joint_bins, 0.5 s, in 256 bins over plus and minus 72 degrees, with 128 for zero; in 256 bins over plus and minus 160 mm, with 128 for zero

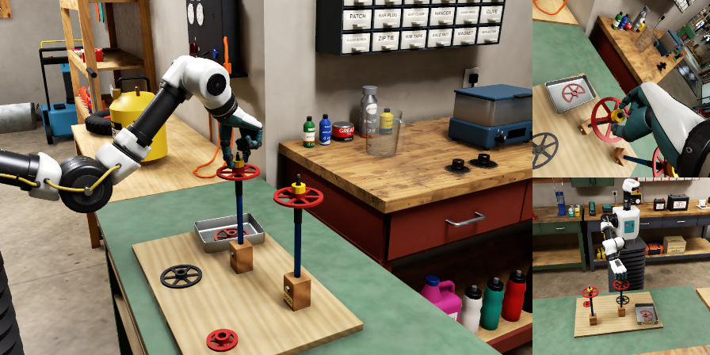R joints 61 6 77 16 -100 -15, 655 -240 302, -1 -1 -100, 94 33 -1, 20, tips 15 22 124, 15 72 125, 6 43 74, -10 39 65, -22 39 60. Torso joints 332. Base. Camera 129 -1136 650, 52 78 -35, 83 -56 -1

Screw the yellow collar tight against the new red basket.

150 136 85 164 118 63 53 128 128 128 128 128 128 128 128 128 128 128 128 128 128 128 128 128 128 128
